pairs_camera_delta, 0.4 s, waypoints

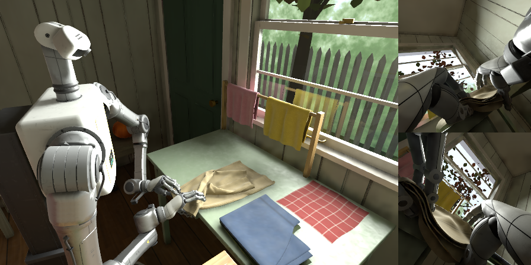R -13 323 1072, 83 29 48, 45 -85 -25, 92, tips 9 -7 133, 25 101 136, 6 102 136, -11 102 132. L -105 287 1136, 89 45 3, -40 77 50, 1, tips 16 -37 135, 26 -54 136, 8 -55 136, -11 -51 132. Base. Camera 1598, -2 -89 -46

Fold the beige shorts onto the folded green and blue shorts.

R: position x=-6 y=-3 z=-5 rotation rx=+0.2 ry=-0.7 rz=-0.7 grip=-7 thumb thumb_x=+0 thumb_y=+1 thumb_z=+0 index index_x=+0 index_y=-6 index_z=+0 middle middle_x=+0 middle_y=-8 middle_z=+0 ring ring_x=+0 ring_y=-7 ring_z=+0 | L: position x=+0 y=+0 z=+0 rotation rx=+0.1 ry=+0.0 rz=+0.0 grip=-1 thumb thumb_x=+6 thumb_y=-44 thumb_z=-23 index index_x=-9 index_y=+24 index_z=-13 middle middle_x=-3 middle_y=+15 middle_z=-8 ring ring_x=+0 ring_y=+0 ring_z=+0 | base forward=+0 left=+0 turn_left=+0.0
